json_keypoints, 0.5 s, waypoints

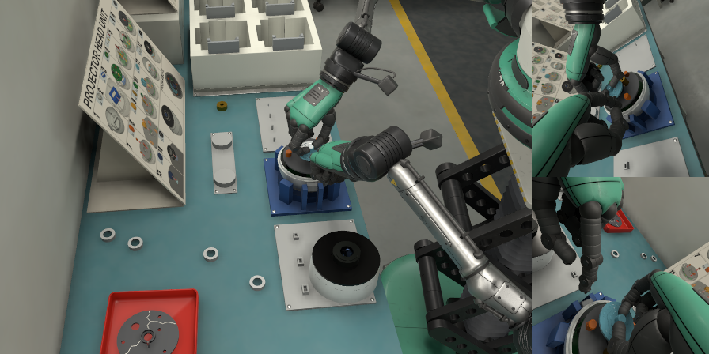R 455 24 909, 3 4 -100, 78 62 5, 1, tips 18 35 106, 18 57 108, 7 45 63, -10 42 56, -22 42 51. L 403 138 928, 3 -4 -100, -43 90 -5, 0, tips 33 -78 95, 29 -110 122, 5 -40 64, -10 -37 59, -22 -38 55. Base. Camera 502 860 1672, 3 -71 -71, -100 -4 0
{"right": {"points": [451.0, 18.9, 1029.3, 446.8, 17.2, 908.9, 463.4, 30.4, 910.0], "thumb": [17.7, 34.5, 105.8], "index": [18.5, 56.6, 107.8], "middle": [6.7, 44.9, 62.7], "ring": [-10.0, 42.3, 56.2], "little": [-22.0, 42.0, 50.6]}, "left": {"points": [399.1, 143.5, 1047.8, 398.9, 147.4, 927.4, 407.5, 129.3, 928.5], "thumb": [32.6, -77.7, 94.9], "index": [28.8, -109.5, 121.5], "middle": [5.3, -40.3, 64.2], "ring": [-9.7, -37.4, 58.6], "little": [-22.0, -37.7, 54.7]}, "base": [0.0, 0.0, 0.000]}

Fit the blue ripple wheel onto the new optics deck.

{"right": {"points": [451.4, 18.5, 1024.1, 447.7, 17.3, 903.8, 463.3, 29.7, 904.8], "thumb": [18.7, 43.5, 101.5], "index": [20.5, 48.1, 103.0], "middle": [6.6, 44.4, 63.4], "ring": [-10.5, 41.7, 56.8], "little": [-21.6, 42.0, 50.5]}, "left": {"points": [399.2, 143.4, 1047.9, 398.9, 147.3, 927.5, 407.5, 129.2, 928.6], "thumb": [32.7, -78.5, 94.7], "index": [28.3, -109.2, 121.7], "middle": [5.2, -39.5, 65.0], "ring": [-9.8, -37.5, 59.1], "little": [-21.7, -37.7, 55.1]}}
